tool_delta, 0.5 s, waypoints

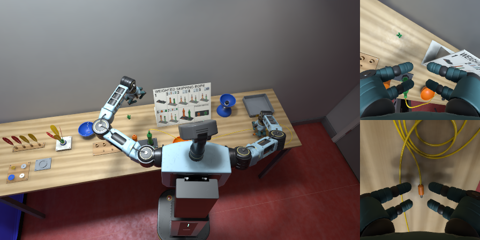R 642 1508 889, 5 100 0, 22 -1 -98, 26, tips 19 -21 109, 19 21 109, -19 21 109, -19 -21 109. L -230 1239 965, 10 96 25, 79 -23 57, 21, tips 19 18 109, 19 -19 109, -19 -19 109, -19 18 109. Base. Camera 1541, 4 84 54, 100 -4 0

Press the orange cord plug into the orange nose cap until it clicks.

R505502531501499493501t500500500i500500500m500500500r500500500 L500500500500500500500t500500500i500499499m500500500r500500500
